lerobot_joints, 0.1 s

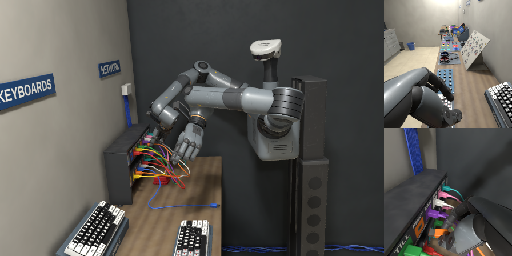R joints 118 45 -113 93 -96 93 -6, 585 -148 202, 53 -9 -84, -17 -99 -1, 0, tips 20 36 124, 25 61 125, 6 44 75, -13 40 67. L joints 133 105 -118 131 -112 104 -28, 450 358 290, 54 11 -84, 19 -98 0, 9, tips 25 -29 124, 25 -65 124, 6 -43 75, -13 -40 67. Torso joints 606. Base. Camera 400 1439 674, 0 -97 -25, -100 2 -5
{"right_j1.pos": 117.6, "right_j2.pos": 45.0, "right_j3.pos": -113.3, "right_j4.pos": 93.0, "right_j5.pos": -96.0, "right_j6.pos": 92.8, "right_j7.pos": -5.8, "right_grip.pos": 0, "right_thumb_x.pos": 20.3, "right_thumb_y.pos": 35.8, "right_thumb_z.pos": 123.7, "right_index_x.pos": 24.8, "right_index_y.pos": 61.3, "right_index_z.pos": 125.0, "right_middle_x.pos": 5.6, "right_middle_y.pos": 43.9, "right_middle_z.pos": 74.9, "right_ring_x.pos": -13.1, "right_ring_y.pos": 40.3, "right_ring_z.pos": 66.9, "left_j1.pos": 133.4, "left_j2.pos": 104.6, "left_j3.pos": -117.5, "left_j4.pos": 130.7, "left_j5.pos": -112.0, "left_j6.pos": 104.1, "left_j7.pos": -27.9, "left_grip.pos": 9, "left_thumb_x.pos": 25.4, "left_thumb_y.pos": -28.7, "left_thumb_z.pos": 123.7, "left_index_x.pos": 25.1, "left_index_y.pos": -64.7, "left_index_z.pos": 124.0, "left_middle_x.pos": 5.6, "left_middle_y.pos": -43.5, "left_middle_z.pos": 74.6, "left_ring_x.pos": -13.1, "left_ring_y.pos": -40.3, "left_ring_z.pos": 66.8, "t1.pos": 605.7, "forward.pos": 0.0, "left.pos": 0.0, "turn_left.pos": 0.0}

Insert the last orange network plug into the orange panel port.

{"right_j1.pos": 117.6, "right_j2.pos": 45.1, "right_j3.pos": -113.4, "right_j4.pos": 93.1, "right_j5.pos": -96.4, "right_j6.pos": 92.5, "right_j7.pos": -5.8, "right_grip.pos": 0, "right_thumb_x.pos": 22.1, "right_thumb_y.pos": 50.1, "right_thumb_z.pos": 119.2, "right_index_x.pos": 23.9, "right_index_y.pos": 48.5, "right_index_z.pos": 120.7, "right_middle_x.pos": 5.6, "right_middle_y.pos": 44.2, "right_middle_z.pos": 75.1, "right_ring_x.pos": -13.0, "right_ring_y.pos": 40.6, "right_ring_z.pos": 67.0, "left_j1.pos": 133.4, "left_j2.pos": 104.6, "left_j3.pos": -117.5, "left_j4.pos": 130.7, "left_j5.pos": -112.0, "left_j6.pos": 104.1, "left_j7.pos": -28.0, "left_grip.pos": 9, "left_thumb_x.pos": 25.1, "left_thumb_y.pos": -28.5, "left_thumb_z.pos": 124.0, "left_index_x.pos": 25.3, "left_index_y.pos": -65.4, "left_index_z.pos": 124.3, "left_middle_x.pos": 5.6, "left_middle_y.pos": -43.4, "left_middle_z.pos": 74.6, "left_ring_x.pos": -13.0, "left_ring_y.pos": -40.4, "left_ring_z.pos": 66.7, "t1.pos": 605.7, "forward.pos": 0.0, "left.pos": 0.0, "turn_left.pos": 0.0}
